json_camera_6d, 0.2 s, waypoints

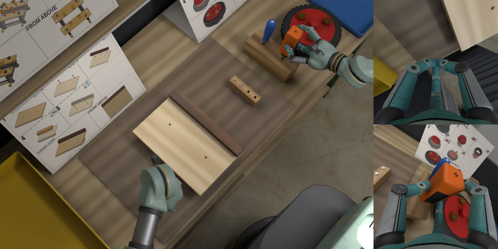R 337 -259 1360, -67 -46 58, 69 -67 27, 58, tips 0 -20 144, 32 31 148, -34 31 148. L -49 207 1211, 7 30 95, 69 -71 17, 0, tips 0 9 146, 5 -3 147, -8 -3 147. Base. Camera 1345, 0 -37 -93
{"right": {"position": [0.337, -0.259, 1.360], "rotation": [-0.267, -0.585, -0.766, 0.694, -0.668, 0.268], "gripper": 0.058, "thumb": [0.000, -0.020, 0.144], "index": [0.032, 0.031, 0.148], "middle": [-0.034, 0.031, 0.148]}, "left": {"position": [-0.049, 0.207, 1.211], "rotation": [-0.724, -0.639, 0.261, 0.686, -0.706, 0.174], "gripper": 0.000, "thumb": [0.000, 0.009, 0.146], "index": [0.005, -0.003, 0.147], "middle": [-0.008, -0.003, 0.147]}, "base": [0.000, 0.000, 0.000]}

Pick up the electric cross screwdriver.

{"right": {"position": [0.338, -0.259, 1.360], "rotation": [-0.271, -0.585, -0.765, 0.695, -0.668, 0.265], "gripper": 0.042, "thumb": [0.000, 0.009, 0.124], "index": [0.023, 0.009, 0.145], "middle": [-0.023, 0.011, 0.145]}, "left": {"position": [-0.049, 0.208, 1.210], "rotation": [-0.724, -0.639, 0.260, 0.686, -0.706, 0.174], "gripper": 0.000, "thumb": [0.000, 0.005, 0.145], "index": [0.000, -0.001, 0.145], "middle": [-0.003, -0.001, 0.144]}, "base": [0.000, 0.000, 0.000]}
